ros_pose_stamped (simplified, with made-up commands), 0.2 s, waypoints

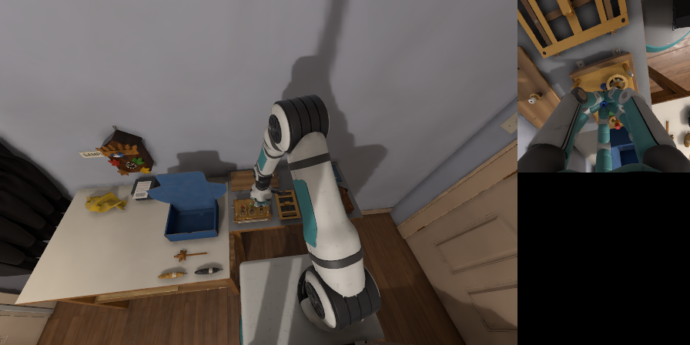R 509 112 967, 3 2 -100, -29 96 1, 6, tips 0 -11 145, 11 -4 146, 7 8 146, -6 8 146, -10 -4 146. Base. Camera 18 179 1829, 62 -7 -78, -11 -99 0
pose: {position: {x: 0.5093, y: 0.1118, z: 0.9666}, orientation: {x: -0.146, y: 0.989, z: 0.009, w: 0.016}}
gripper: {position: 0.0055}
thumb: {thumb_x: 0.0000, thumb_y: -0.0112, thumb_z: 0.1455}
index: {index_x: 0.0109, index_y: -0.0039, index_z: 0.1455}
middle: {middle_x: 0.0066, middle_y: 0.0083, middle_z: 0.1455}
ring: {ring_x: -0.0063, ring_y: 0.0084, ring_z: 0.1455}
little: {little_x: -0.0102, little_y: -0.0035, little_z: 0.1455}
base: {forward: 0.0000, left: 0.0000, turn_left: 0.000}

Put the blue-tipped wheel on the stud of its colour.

pose: {position: {x: 0.5091, y: 0.1118, z: 0.9605}, orientation: {x: -0.146, y: 0.989, z: 0.009, w: 0.017}}
gripper: {position: 0.0000}
thumb: {thumb_x: 0.0000, thumb_y: 0.0017, thumb_z: 0.1375}
index: {index_x: -0.0069, index_y: 0.0022, index_z: 0.1337}
middle: {middle_x: -0.0052, middle_y: -0.0064, middle_z: 0.1337}
ring: {ring_x: 0.0064, ring_y: -0.0058, ring_z: 0.1335}
little: {little_x: 0.0078, little_y: -0.0011, little_z: 0.1344}
base: {forward: 0.0000, left: -0.0001, turn_left: 0.000}
